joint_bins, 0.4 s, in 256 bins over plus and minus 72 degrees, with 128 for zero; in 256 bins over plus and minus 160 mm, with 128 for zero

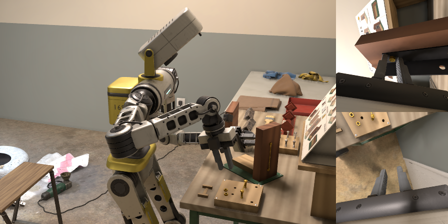R joints 69 85 -53 123 86 -91 141, 385 -360 1053, 30 -1 -95, 93 -23 30, 24. L joints -3 7 -29 112 -63 -12 -50, 487 42 983, 93 -32 19, 30 35 -89, 22. Torso joints 427. Base. Camera 477 -1584 1667, -21 92 -33, 97 22 0

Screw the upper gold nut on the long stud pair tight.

128 128 128 128 128 128 128 56 138 131 121 144 190 82 135 62 128 128 128 128
